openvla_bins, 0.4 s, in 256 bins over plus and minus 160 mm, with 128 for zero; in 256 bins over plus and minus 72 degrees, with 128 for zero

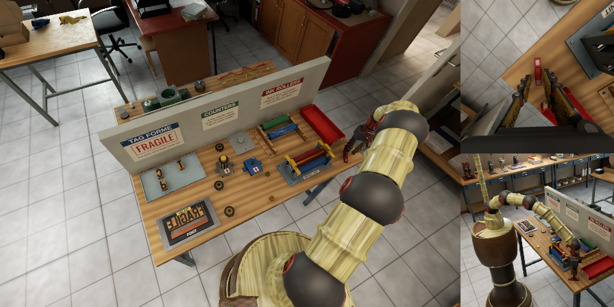R 646 -15 1116, -1 53 85, -98 -18 11, 28. Base. Camera 1001, 0 -53 -85

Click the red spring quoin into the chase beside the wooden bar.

126 130 129 128 128 128 55 128 128 128
